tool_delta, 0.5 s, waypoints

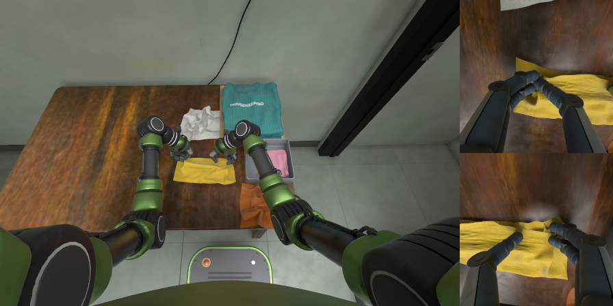R -33 838 441, -12 99 -1, 99 13 6, 39, tips 0 -29 146, 12 28 146, -12 25 146. L -204 821 448, 1 100 3, 100 -1 0, 0, tips 0 5 147, 12 -5 147, -12 -7 148. Base. Head 0 60. Camera 859, 0 87 50, 100 0 0

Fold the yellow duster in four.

R500501501499501500505t500499500i500500500m500512501 L508498513501500498500t500488494i500507497m500509496 B500500500 E501500
